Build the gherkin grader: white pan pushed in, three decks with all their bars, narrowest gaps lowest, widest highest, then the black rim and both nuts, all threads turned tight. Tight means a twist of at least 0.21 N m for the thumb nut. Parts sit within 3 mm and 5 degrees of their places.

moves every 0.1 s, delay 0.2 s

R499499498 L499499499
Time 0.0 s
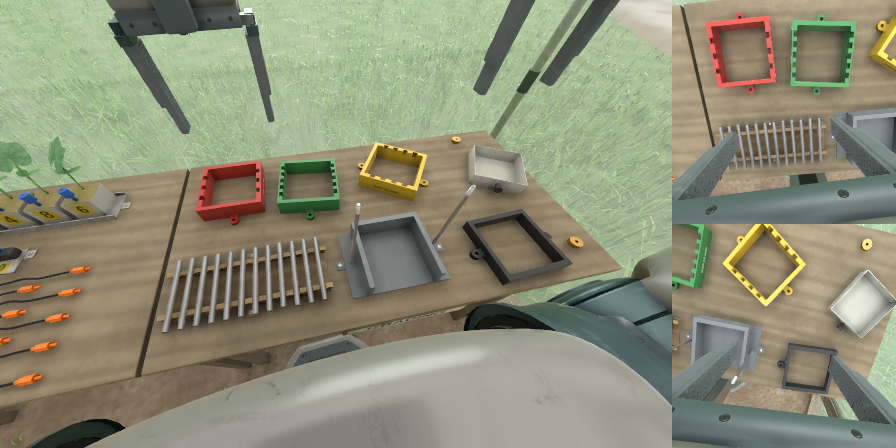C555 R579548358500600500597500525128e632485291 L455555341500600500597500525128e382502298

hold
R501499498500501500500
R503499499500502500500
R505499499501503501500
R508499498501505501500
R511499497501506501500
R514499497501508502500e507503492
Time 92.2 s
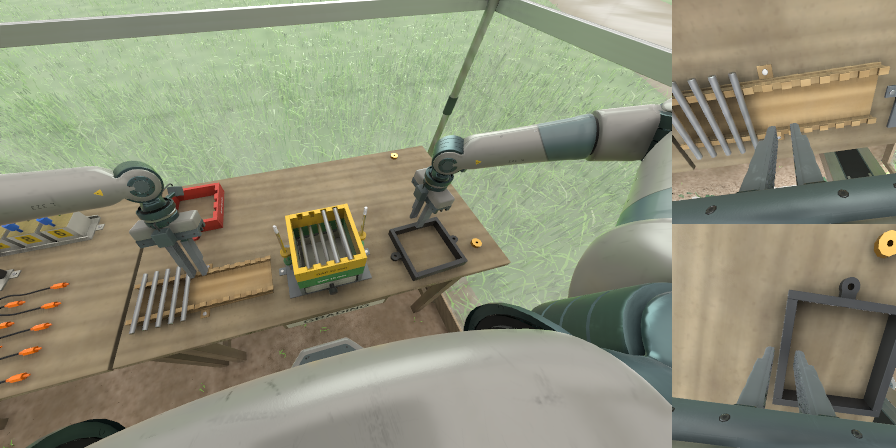C555 R567654359501600500530500405028e635548325 L406645308509594467597500525019e347549274

L477528487
L492526495e502511503
L500526499e504510509
L501521500
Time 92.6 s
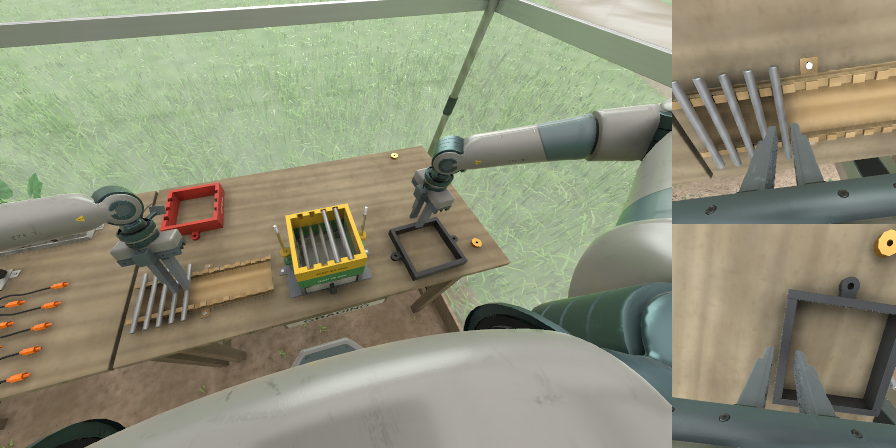C555 R567654359501600500530500405028e635548326 L394656302509594467597500525019e342555263

L500514499
L500506499500500500500
hold
hold
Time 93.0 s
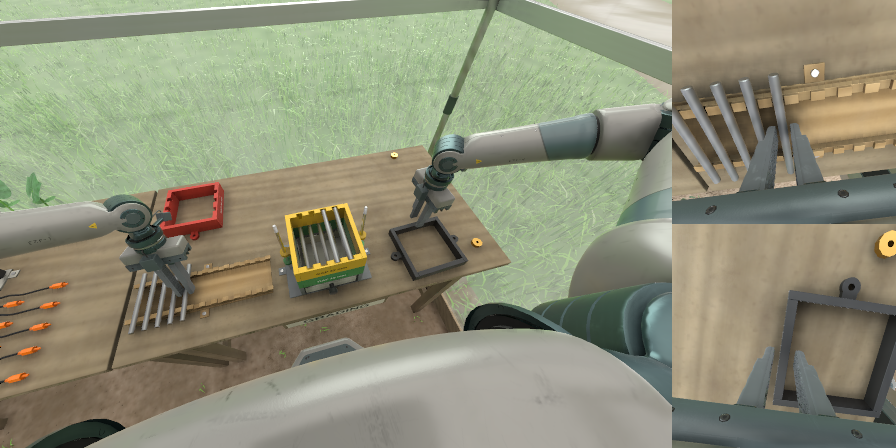C555 R567653359501600500530500405028e635548325 L394661302509594467597500525019e343556265

hold
L501499499500500500481
hold
L500499499
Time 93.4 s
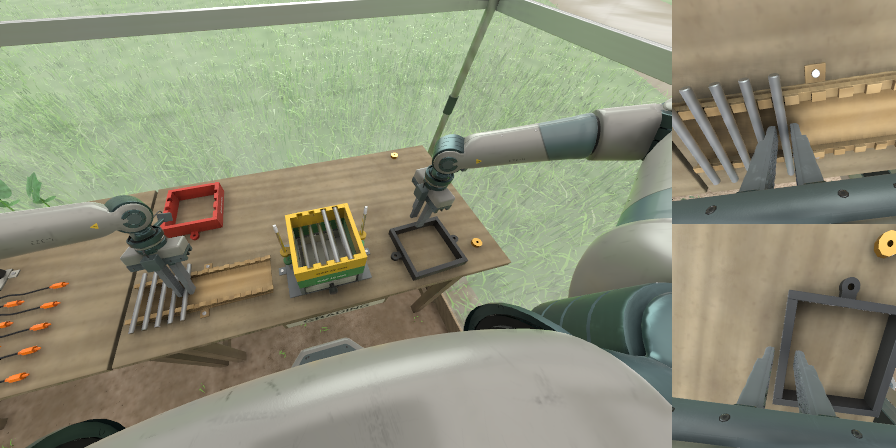C555 R567653359501600500530500405028e635548325 L394661302509594466597500525018e343556265

hold
L500496499
L500483499
L503468500
L516456504
L531450507
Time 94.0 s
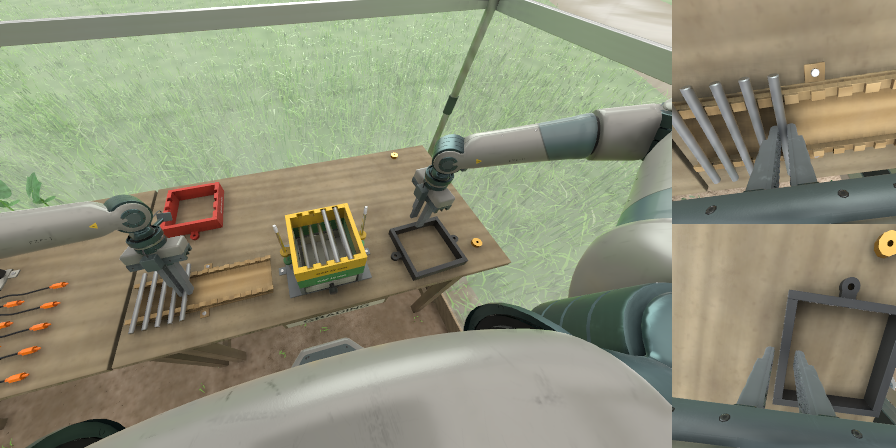C555 R567653359501600500530500405028e635548325 L394658302509594467597500525011e342555264

Re499500502 L544449510e513477527
L552450512e517476534
L556451513e522475540
L557452513e525476541
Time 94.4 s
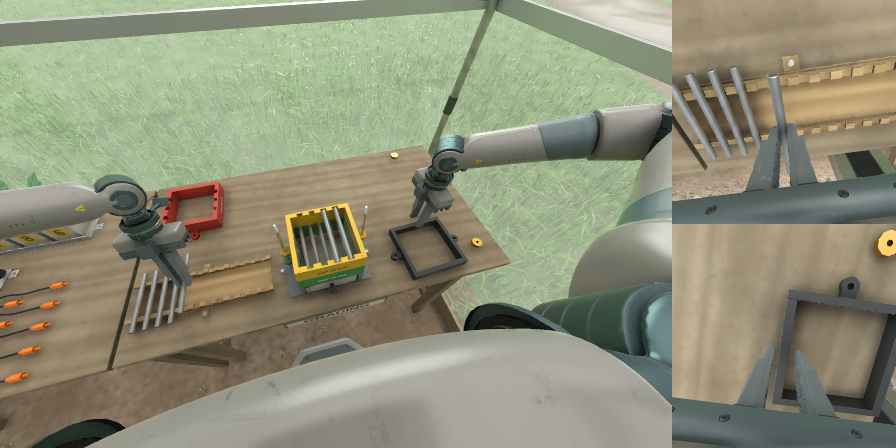C555 R567653359501600500530500405028e636548325 L403643305508594467597500525011e345548270

L558451513e527475541
L557452513e529475540
L558452513e532474540
L558452513e536473540
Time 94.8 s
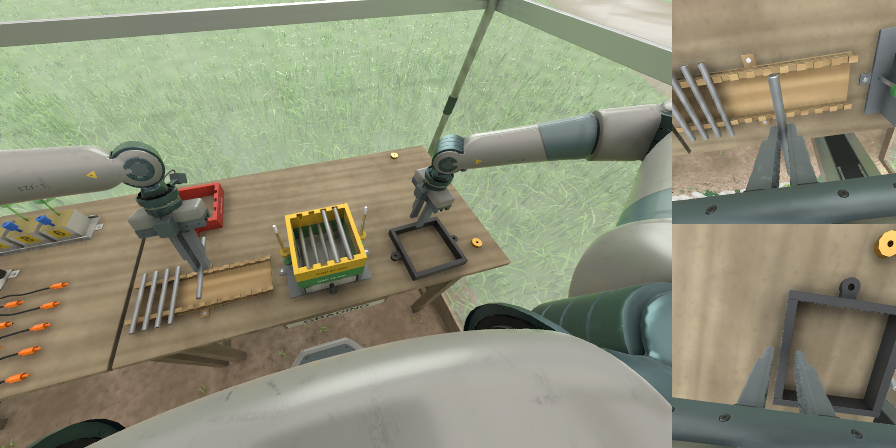C555 R567653359501600500530500405028e635548325 L421628309508594467597500525011e353540283

L558452513e539473539
L558452513e540472536
L558452513e542472534
L558454512e545472533
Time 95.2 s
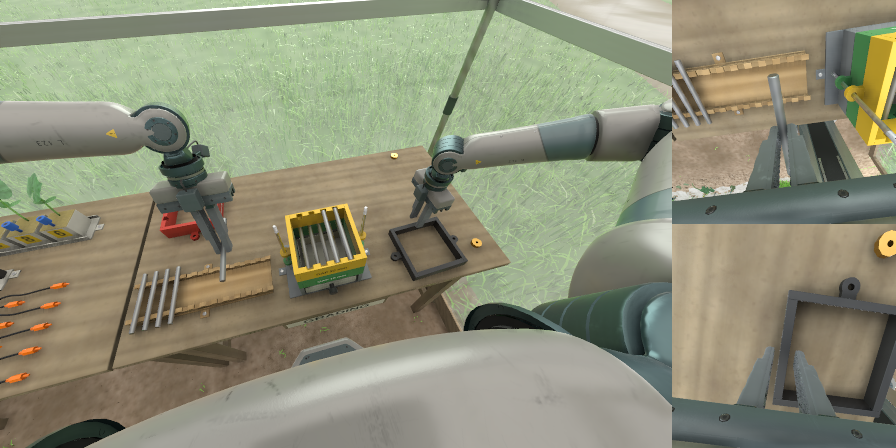C555 R567654359501600500530500405028e635549325 L440613314508594467597501525011e365531295

L561460513e548476533
L563470514e553482534
L564492515e555495536
L562513515501500499500e553508535
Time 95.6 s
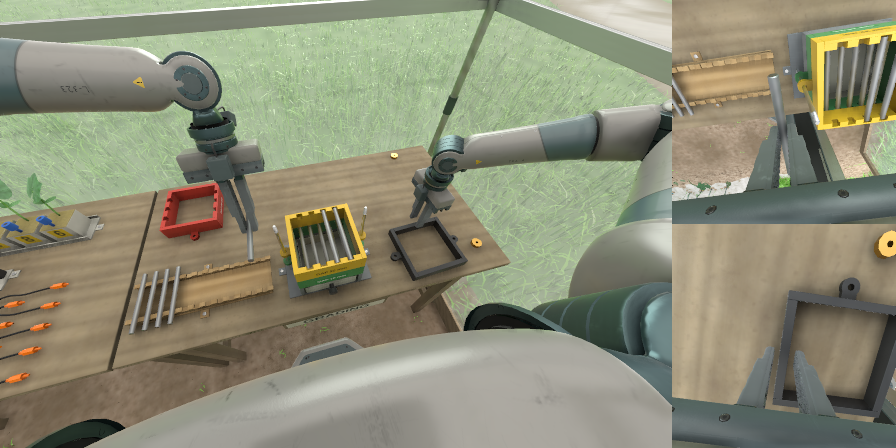C555 R567654359501600500530500405028e635549325 L456601318508594467597500525011e376524303

L555535513e548522533
L547550511e544532530
L538556508e538535525
L531555506
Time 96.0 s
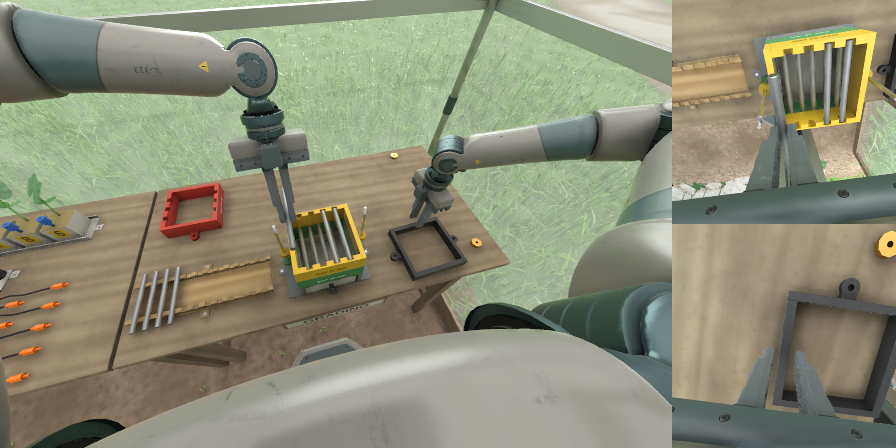C555 R567654359501600500530500405028e635549325 L478604324508594466597501525011e396526317

L519545504
L508535501
L501529499501500500500
L499526498
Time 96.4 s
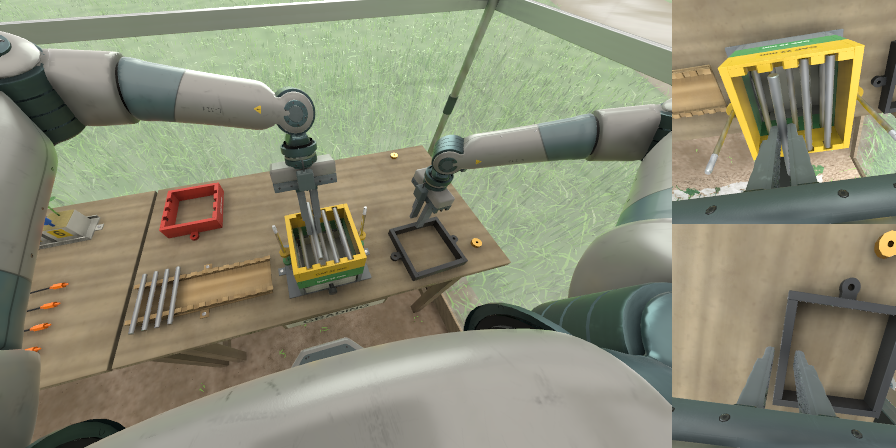C555 R567653359501600500530500405028e635548325 L488620326508594467597500525011e404536322

L499518498
L499510499
hold
hold
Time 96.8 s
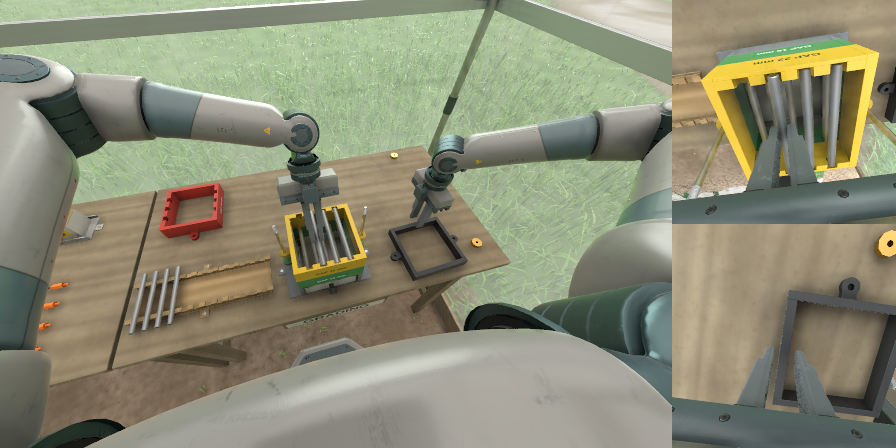C555 R567653359501600500530500405028e635548325 L488628326508594467597500525011e405540322

hold
hold
L499500499500500500510
L499500499500500500508
L499497498
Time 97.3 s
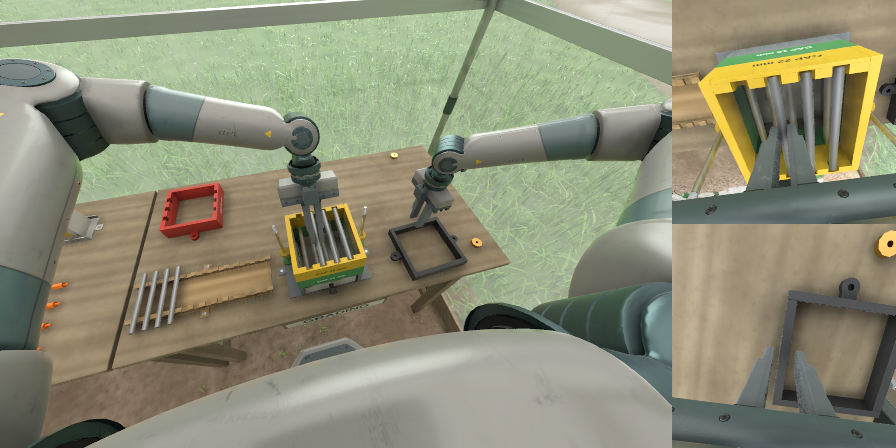C555 R567653359501600500530500405028e635548325 L488629326508594467597500525016e405540322

L499482498
L496468499
L479464504e482476490
L459471508
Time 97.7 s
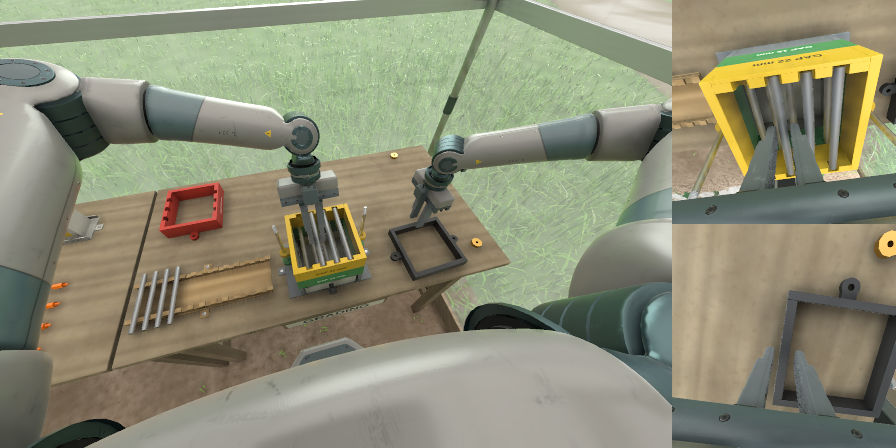C555 R567654359501600500530500405028e635548325 L488626326508594467597500525019e404538322

L441482509
L431493506
L428502501
L428509494e447505468
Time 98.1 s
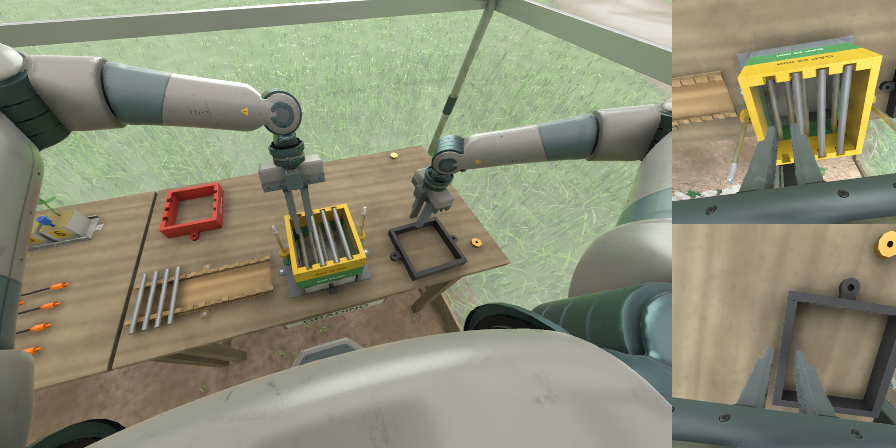C555 R567654359500600500530500405028e635548325 L475618329509594467597500525019e391534316

L430516487e449507466
L431521481
L433525476
L434527473
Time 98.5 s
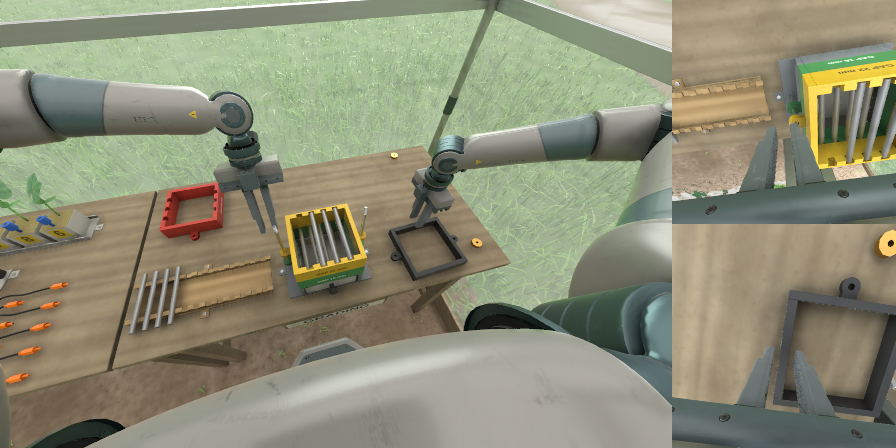C555 R567654359501600500530500405028e635548325 L453621327509594467597499525019e374536305

L436528472e458516459
L437529472e461514458
L437529472
L437528472
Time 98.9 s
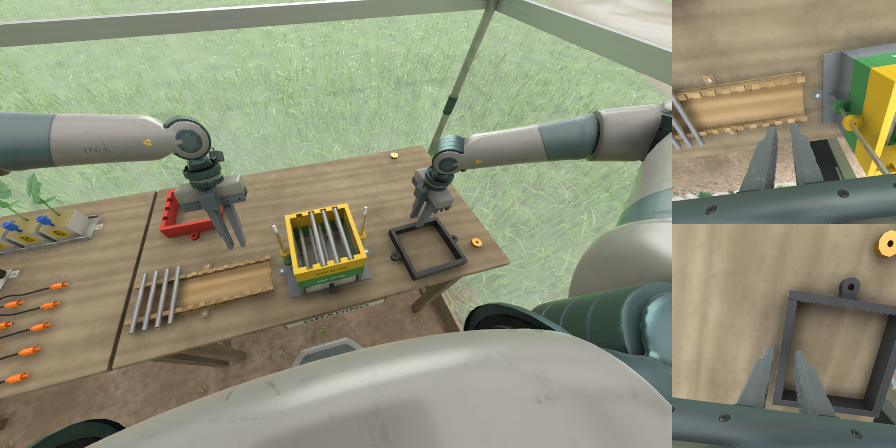C555 R567653359501600500530500405028e635548325 L434628321509594467597500525019e363540295

L436529471
L436529471e471514453
L436529472
L438529472
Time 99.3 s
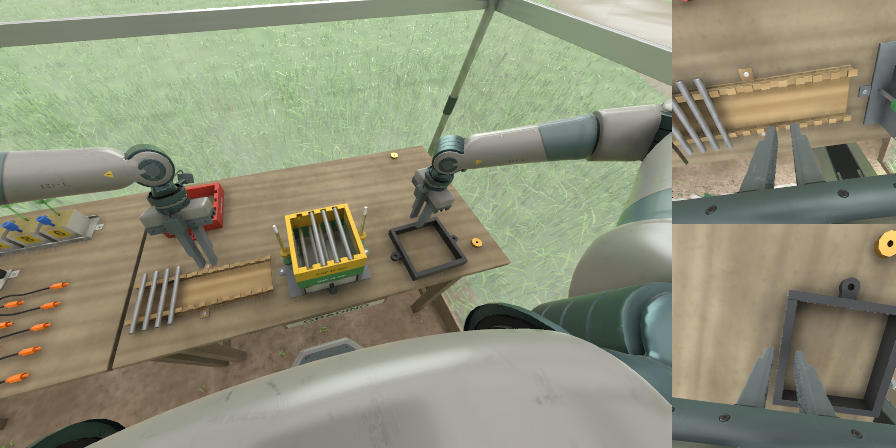C555 R567653359501600500530500405028e635549325 L412639311509594467597499525019e348546275

L441529474
L448529476
L465528485
L484526492e499510497
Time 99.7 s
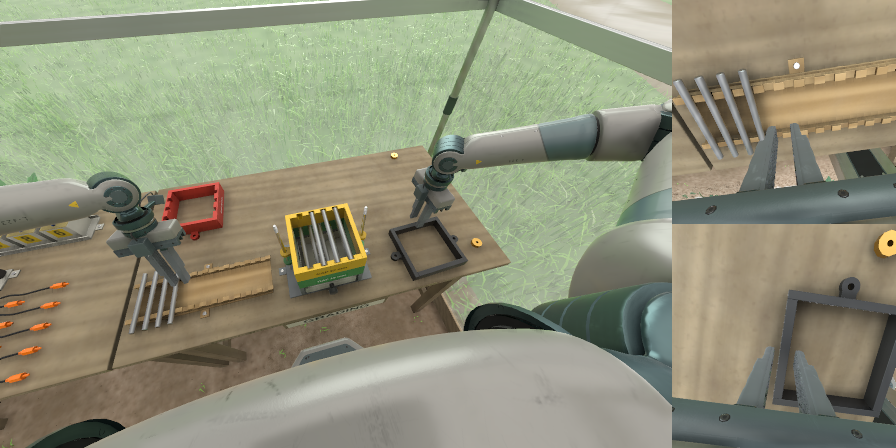C555 R567653359501600500530500405028e636548325 L392649303509594467597499525019e341550260

L496525498e503508508
L501524499
L501518500
hold
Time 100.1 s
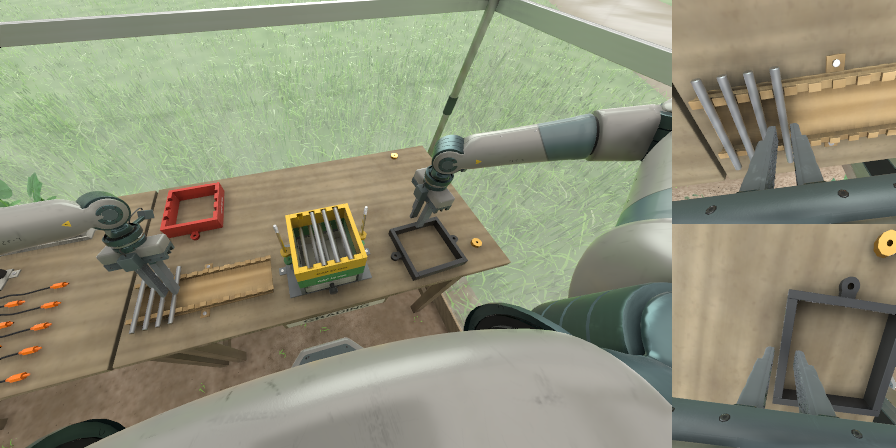C555 R567653359501600500530500405028e636549325 L386657300509594466597500525019e341553260

hold
hold
hold
L501499499500500500481
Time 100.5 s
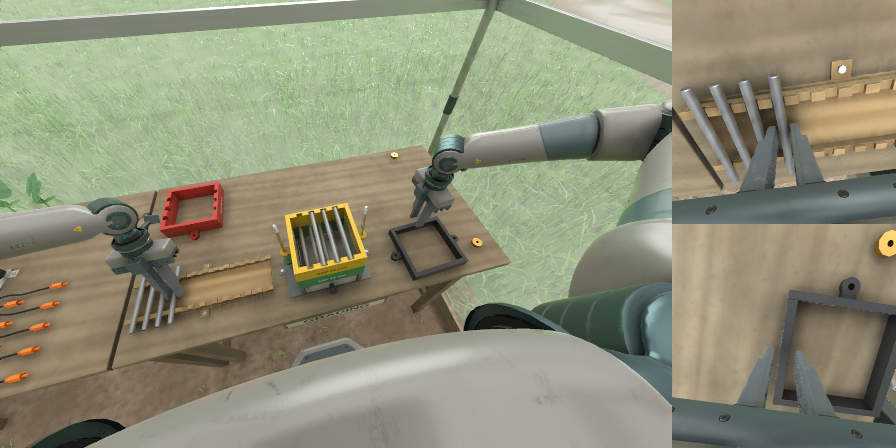C555 R567653359501600500530500405028e636548325 L386661300508594467597500525019e341554260

hold
hold
hold
L500497499
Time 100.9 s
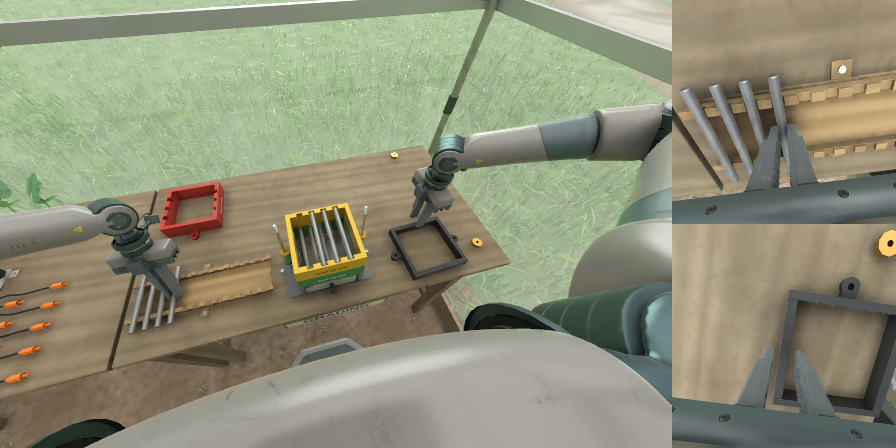C555 R567653359501600500530500405028e636548325 L386661300508594467597500525011e341554261

L500484499
L503468500
L515457503
L530452507
L544453511e510479525
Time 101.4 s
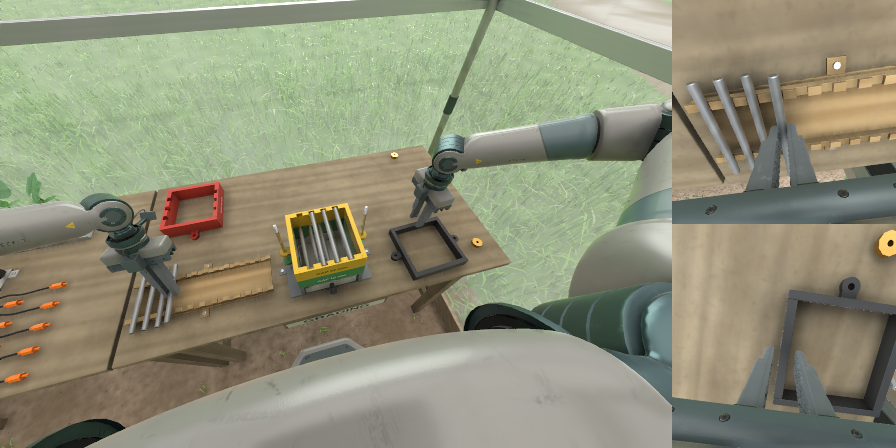C555 R567653359501600500530500405028e636548325 L387653301509594467597500525011e340551259

L552454513e515478534
L557456513e518478538
L558457513e521479540
L558457513e523478540
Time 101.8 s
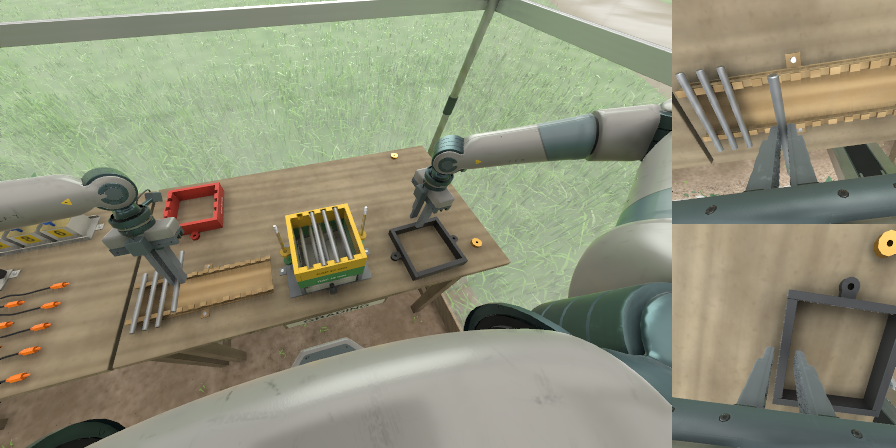C555 R567654359501600500530500405028e635549325 L402639305508594467597500525011e344545268

L558457513
L557457513
L558456513
R500499499 L558457512e533475539
